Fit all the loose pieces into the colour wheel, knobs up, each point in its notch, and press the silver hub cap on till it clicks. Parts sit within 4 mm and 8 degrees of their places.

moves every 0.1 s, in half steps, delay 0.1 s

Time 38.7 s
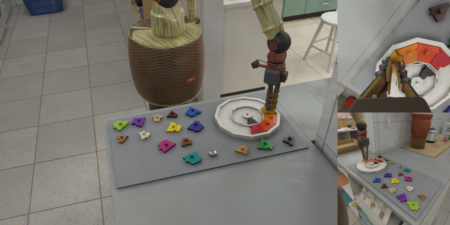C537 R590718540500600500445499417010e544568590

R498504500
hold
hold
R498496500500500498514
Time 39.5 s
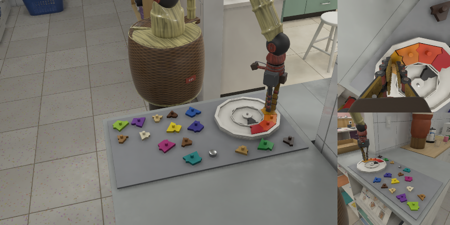C537 R590719540500600500445500417011e544569589

hold
R498498500
hold
hold
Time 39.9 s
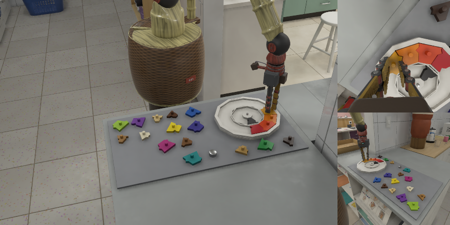C537 R590719540500600500445500417022e545568589

R496490501
R496482501
R492466499
R482454498
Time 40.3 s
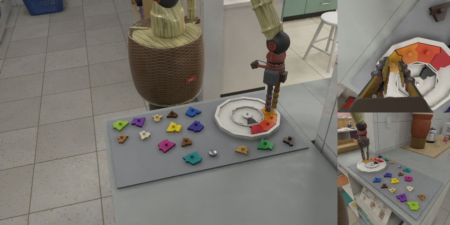C537 R589717540500600500445500417022e544567589

R457458493500502500500
R428474491
R397488485502502500500
R377494481502504500500
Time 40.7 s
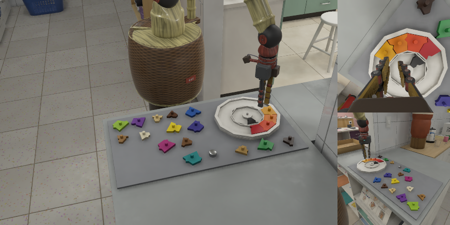C537 R579710539501600500444500417022e537561591

R366498479500504502500
R362498479500504502500
R362498479500504502500
R360496479498504502500
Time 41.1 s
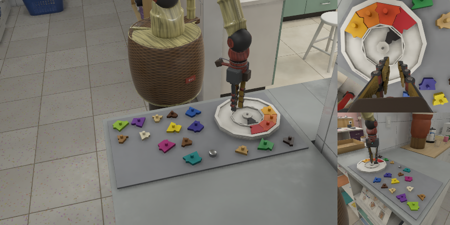C537 R550710534501600501442501419022e523557588

R360496479498504502500
R361498481
R362498479500504502500
R364498479
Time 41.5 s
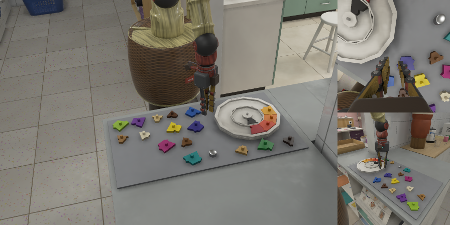C537 R521710530501600500440501420022e507554586

R373500482498504502500
R387502484
R416508490499502504500
R447514495501502504500
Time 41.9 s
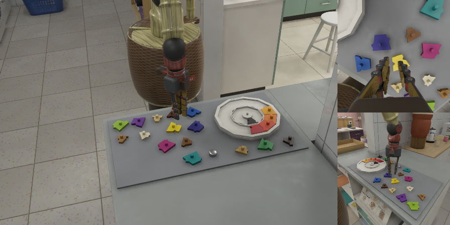C537 R496711526502600500438501422022e493554583

R475518497
R494518499
R500512502
R501504504
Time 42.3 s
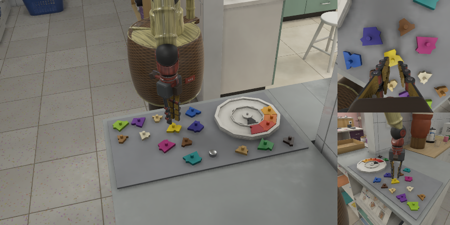C537 R491715525501600501437501422022e489557580

hold
hold
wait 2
R502498504
hold
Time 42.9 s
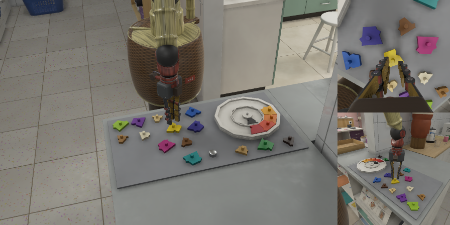C537 R491716525500600500437500422022e490558580

R502496504
hold
hold
R501504504
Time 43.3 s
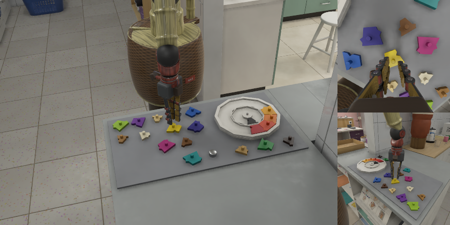C537 R491716525500600500437500422022e490558580

R501510504
R501520504
R500524502498500500485
R501520504
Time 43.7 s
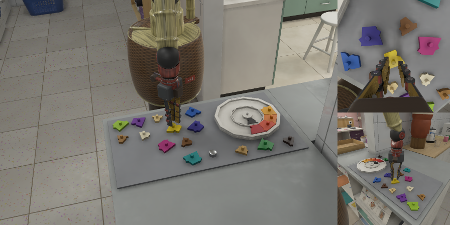C537 R491719525500600500437500422022e490559578

R501510504
R501502504500500500500
hold
hold
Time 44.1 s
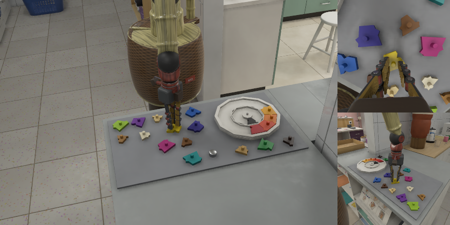C537 R491722525500600500437500422020e490562576

hold
hold
hold
R500486502500500500496
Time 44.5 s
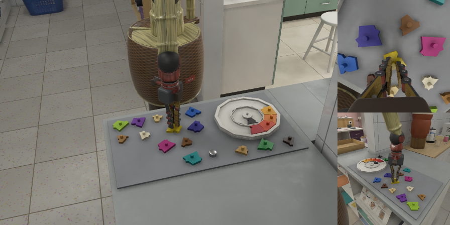C537 R491722525500600500437500422010e490562576

R501472504
R506446503500502500500
R515430506500508500500
R536438512500522500500
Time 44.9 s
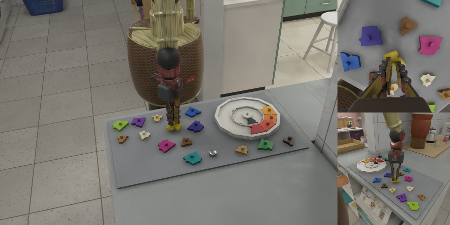C537 R492717525500600500437500423010e490558580

R561462521500538500500
R588484527502554500500
R609492531502566500500
R617498536500572498500
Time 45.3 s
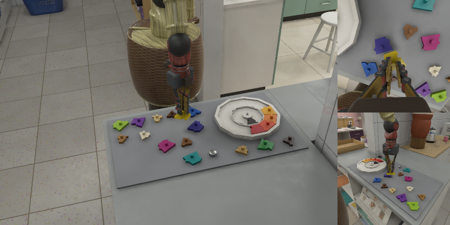C537 R504708529500600500419499442010e497552587

R620498537500574498500
R620496539499576496500
R622496539499576496500
R622498537499576496500
